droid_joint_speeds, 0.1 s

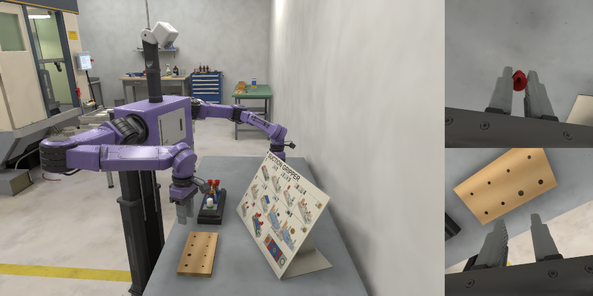R joints 140 82 35 127 -58 -99 -108, 390 -329 162, 0 0 -100, 1 -100 0, 33. L joints 71 56 100 95 -70 -102 -72, 527 285 85, 0 1 -100, 61 -79 0, 20. Torso joints 821. Base. Camera 854 -1002 689, -41 85 -34, 90 43 -2

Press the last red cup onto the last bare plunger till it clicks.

[-0.01, 0.00, 0.00, 0.01, -0.01, 0.01, 0.00, 0.65, 0.05, -0.21, -0.03, 0.46, 0.06, -0.22, 0.58, 0.82, 0.005, 0.000, 0.000, 0.00]
